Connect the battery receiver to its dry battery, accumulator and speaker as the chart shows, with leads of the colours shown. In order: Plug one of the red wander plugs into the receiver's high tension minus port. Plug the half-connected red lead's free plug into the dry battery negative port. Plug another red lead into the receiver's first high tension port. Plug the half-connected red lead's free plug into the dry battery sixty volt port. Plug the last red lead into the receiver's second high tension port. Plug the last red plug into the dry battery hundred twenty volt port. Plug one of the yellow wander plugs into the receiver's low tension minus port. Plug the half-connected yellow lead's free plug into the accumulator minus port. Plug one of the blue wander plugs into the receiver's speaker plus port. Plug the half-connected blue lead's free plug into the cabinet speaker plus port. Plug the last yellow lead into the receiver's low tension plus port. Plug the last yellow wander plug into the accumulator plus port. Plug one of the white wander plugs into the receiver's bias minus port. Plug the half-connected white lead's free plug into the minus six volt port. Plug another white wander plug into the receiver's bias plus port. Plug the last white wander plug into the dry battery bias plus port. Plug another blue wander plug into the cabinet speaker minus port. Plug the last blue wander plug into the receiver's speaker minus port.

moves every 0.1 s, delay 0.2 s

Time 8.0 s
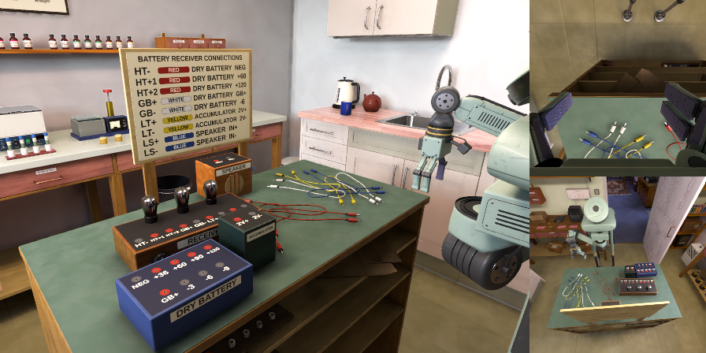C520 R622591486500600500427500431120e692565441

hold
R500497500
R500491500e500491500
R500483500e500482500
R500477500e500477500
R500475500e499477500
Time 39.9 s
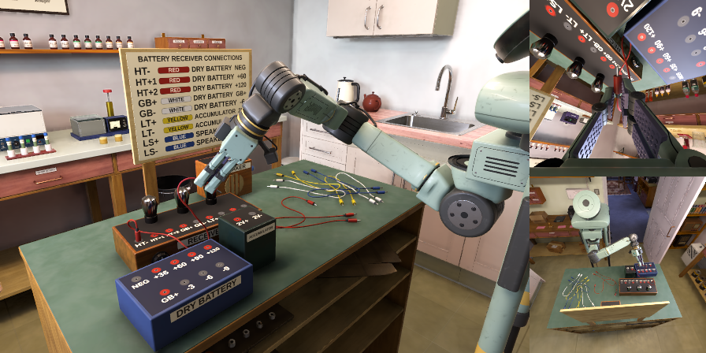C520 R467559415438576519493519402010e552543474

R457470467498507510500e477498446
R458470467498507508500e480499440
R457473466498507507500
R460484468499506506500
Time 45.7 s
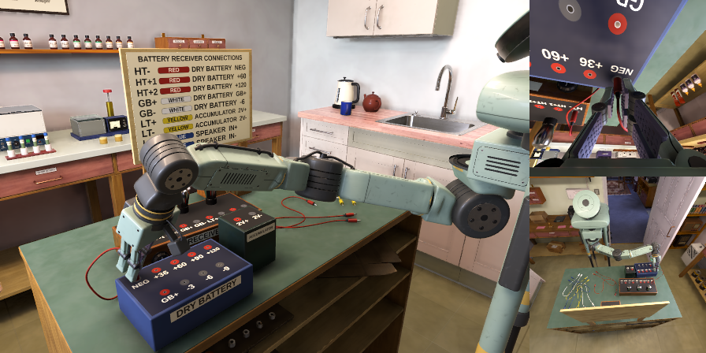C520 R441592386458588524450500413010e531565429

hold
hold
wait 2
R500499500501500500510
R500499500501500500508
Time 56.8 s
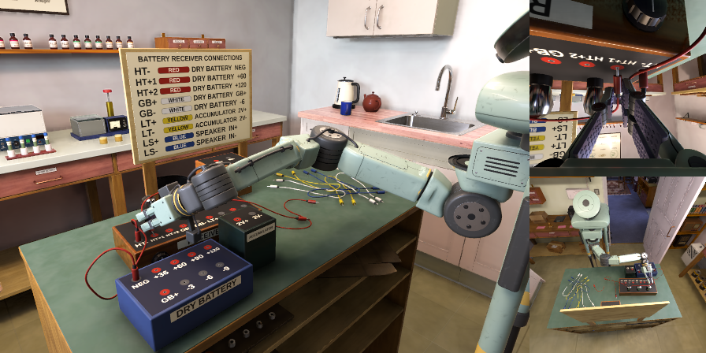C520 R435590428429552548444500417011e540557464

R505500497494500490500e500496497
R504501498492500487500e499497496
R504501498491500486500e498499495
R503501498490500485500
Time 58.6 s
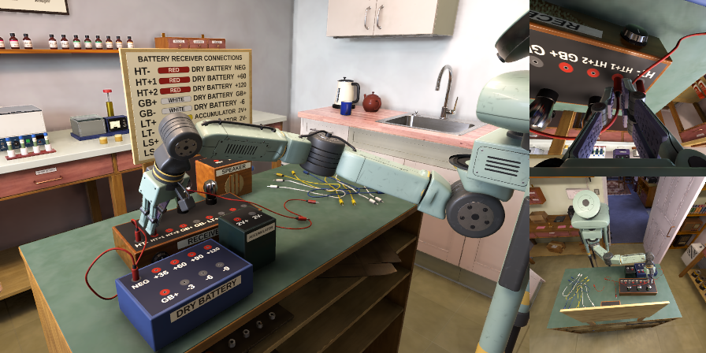C520 R437592427463589525443499418010e536559455

hold
R500510501502500500500
R500505500504500502505e504497505
R500502500503500502500
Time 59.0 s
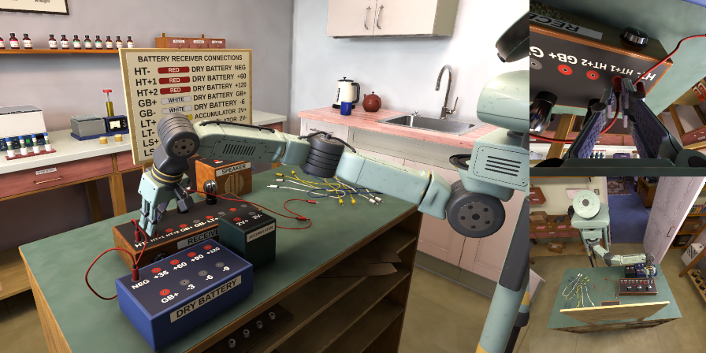C520 R437592427462589525443499418010e536560455

R500499500
hold
hold
hold
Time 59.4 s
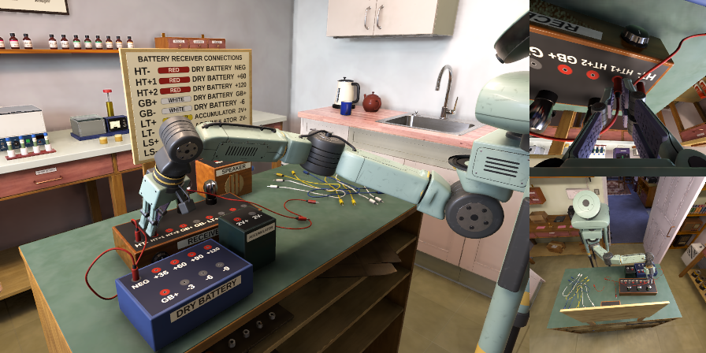C520 R437592426460588527443500418010e536558456

R500499500501500501510
R500499500501500501508
hold
R500500500
hold
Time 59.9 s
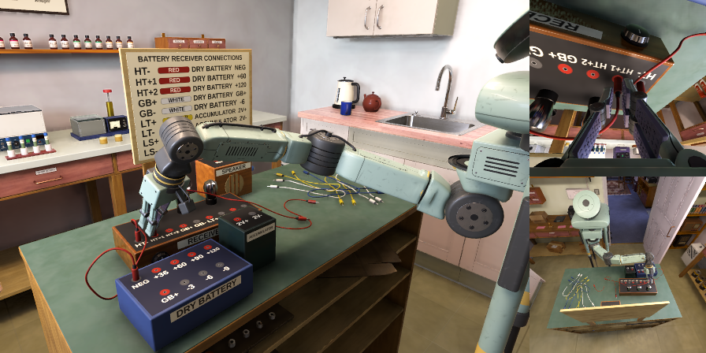C520 R437592427459587528443500418019e537558456

hold
R507491495500500500506
R515480490
R523468485
R528462484499499499500e508478502
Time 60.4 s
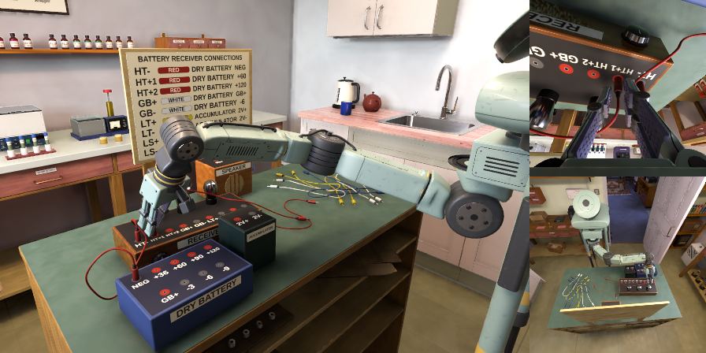C520 R440588424459587528443500418024e537556457

R533461493499498496500e511477507
R538464506498496493500e514480515
R542484523497495491500e519490533
R547502536497495491500
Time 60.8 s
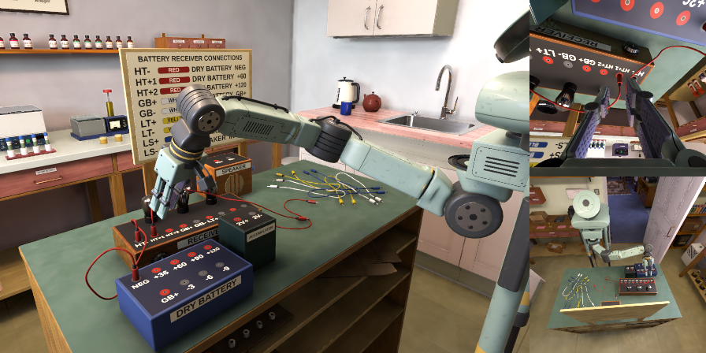C520 R452573421461588526445501416025e542547461

R549512543497495491500
R549514543496494490500e531513551
R550515542496494490500e538508548
R550516543496495491500e544502545
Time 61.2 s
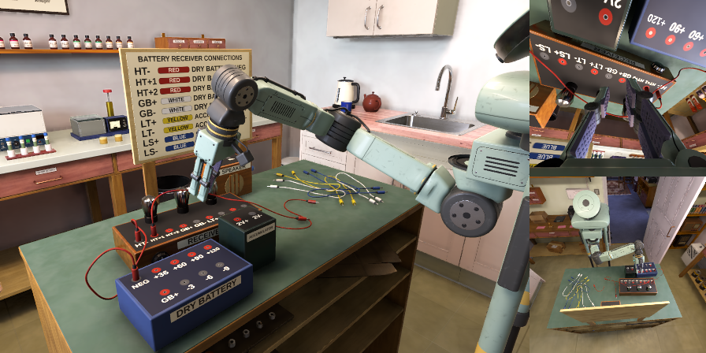C520 R472573436470593520453504412025e555550483

R549520542496495491500e545506541
R548526541496494491500e549505537
R545530539496494491500e548511533
R544531538496495491500e547510527
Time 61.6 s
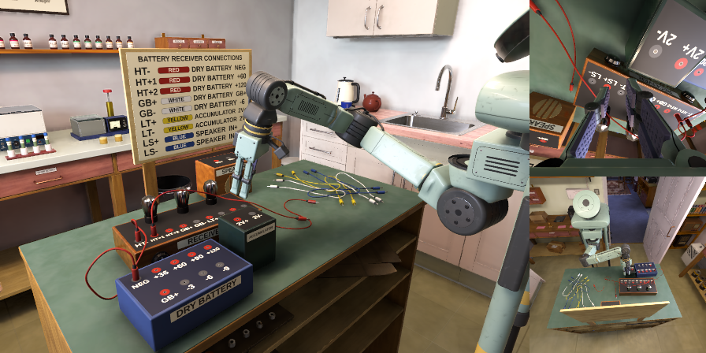C520 R494581454481597512461504408025e575552502

R544533538495495491500e550509524
R543532537495494491500e546516521
R538529532496495493500e542512515
R531526526497496494500e537503509
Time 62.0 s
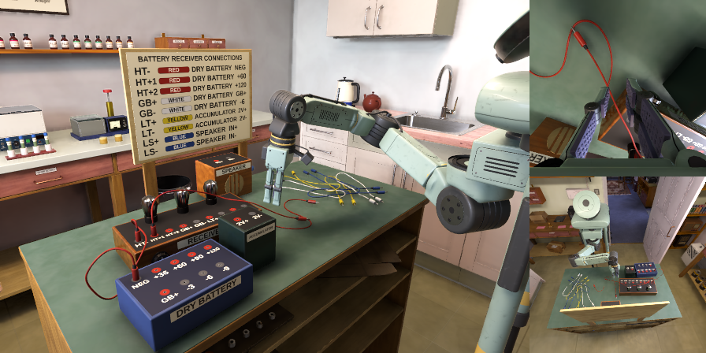C520 R515597473493600504471502404025e596558513

R522523518498497495500e525505506
R512520511498498497500e512509504
R505513505499499498500
hold
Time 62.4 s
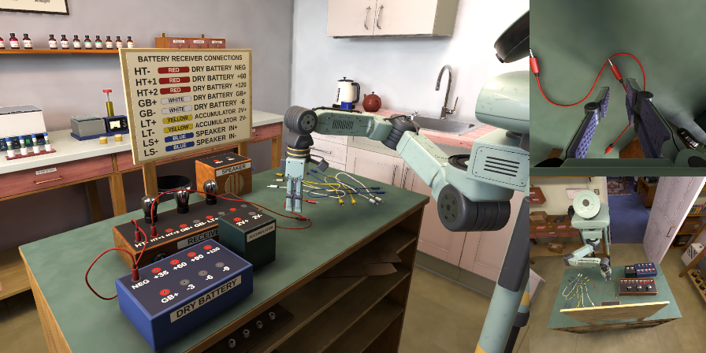C520 R525606481499600500475500403025e608561516

R500500500
hold
hold
hold
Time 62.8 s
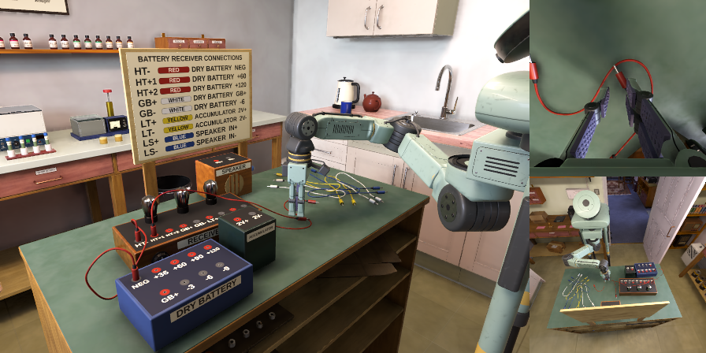C520 R526608482500600500476500403025e608561516

R499500497500491500500
R499500495500481500500
R500500494500477500500
R500500495500478500500
R499500495500479500500e496503500
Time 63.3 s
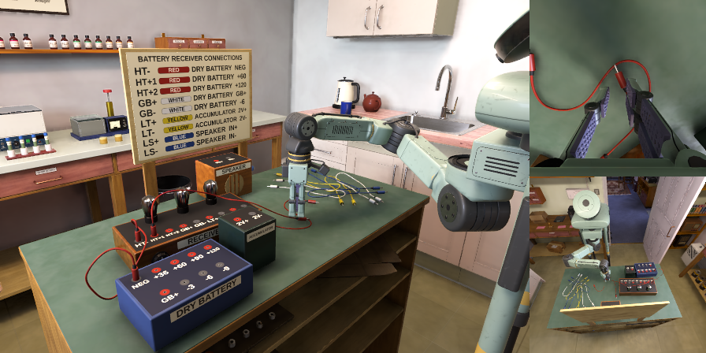C520 R526608480500600500498500400025e606563517

R499500495500480500500e497502500
R500500496500487500500
hold
hold
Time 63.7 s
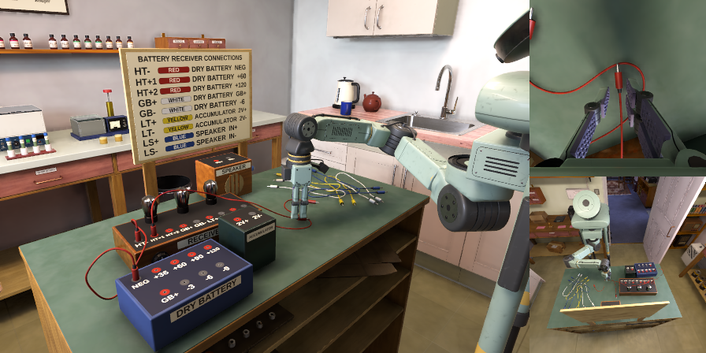C520 R525608478500600500525500403025e605565517

hold
R501504501500500501493
R501508501500499501500
R500510500
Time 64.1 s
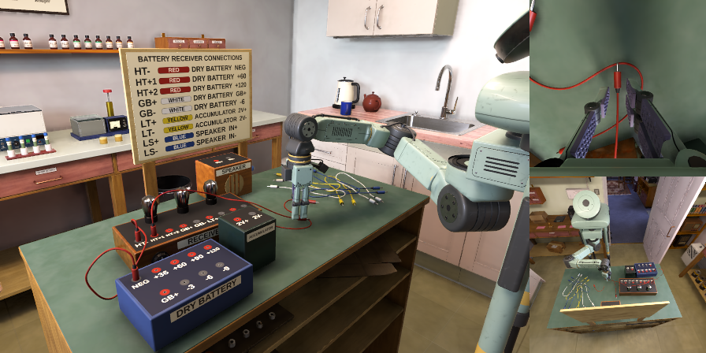C520 R525609478500600500526500403025e605565517

R500511499
R500509499
R500505500
hold
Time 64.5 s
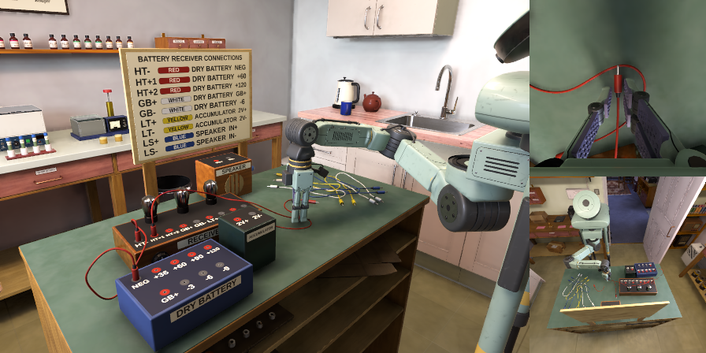C520 R526613478499600500527500404018e606568517

hold
R500500500500500500482
hold
hold
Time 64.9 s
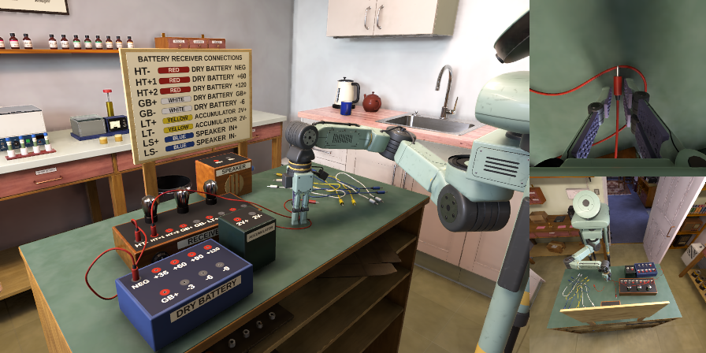C520 R526613478499600500527500404017e606568517

hold
hold
hold
hold
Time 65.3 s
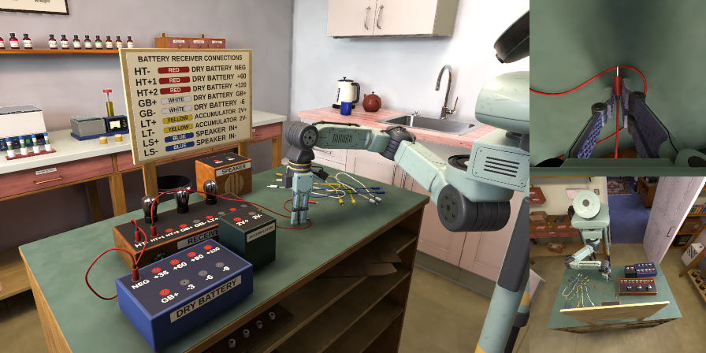C520 R526614478499600500527500404010e606568517

hold
R498489498501501501500
R494477494502502504500
R484469484503504510500e493480495
R474467475505506514500e485476492
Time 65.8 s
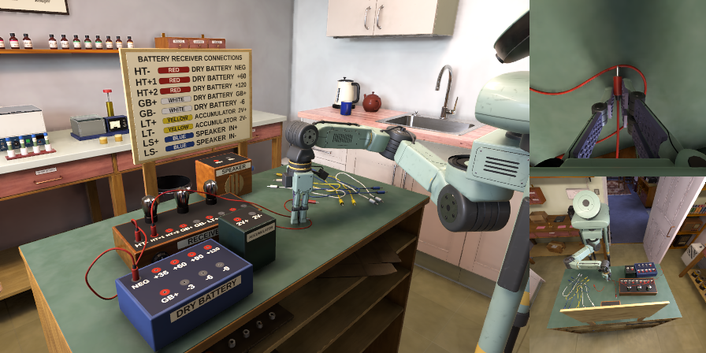C520 R525610477498600501526501403010e605566517

R466466468506508517500e477475489
R462465463505509518500e473474486
R461463462504509518500e471472482
R462464464503508517500e469476480
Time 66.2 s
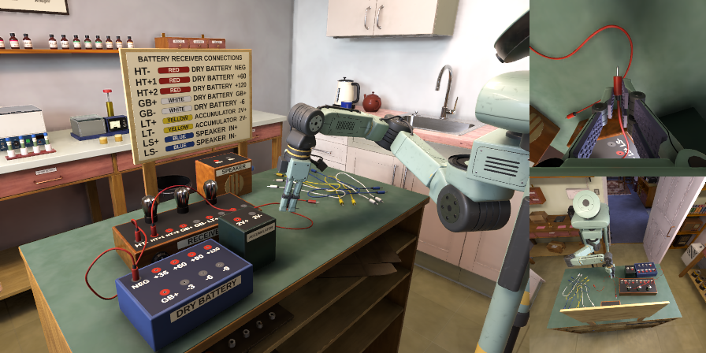C520 R513596466477597510514513402010e595554512

R460465463503508517500e460489479
R458466461502508516500
R458468461502508515500e455493471
R458469461502508514500e455493466
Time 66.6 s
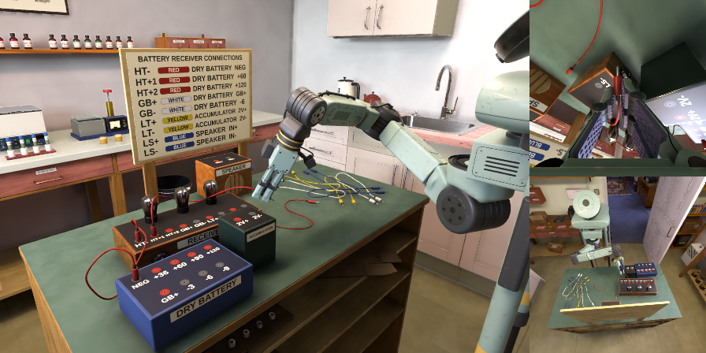C520 R495580449456588519497519402010e579546502

R457470461501508513500
R458469462500507512500e460495460
R459466462500507512500e462496456
R459467464500507510500e470489453
